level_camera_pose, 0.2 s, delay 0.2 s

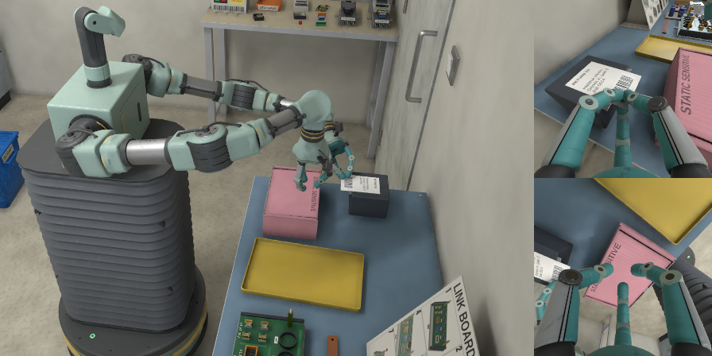R 134 892 1115, 0 100 0, -99 0 13, 28, tips 0 -24 146, 19 11 146, -17 10 146. L 259 974 1257, 27 37 -89, -78 -47 -42, 0, tips 0 7 148, 8 -3 147, -7 -5 147. Base. Camera 1055, 2 62 78, 100 -3 0
R534723529500600500401500513028t500500500i500500500m500500500 L565744564527537411422453458000t500500500i500500500m500500500 B500500500

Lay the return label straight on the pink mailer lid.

Rt500502500i501500500m498501500 L563739564527537411422454457000t500492496i492503496m509506495
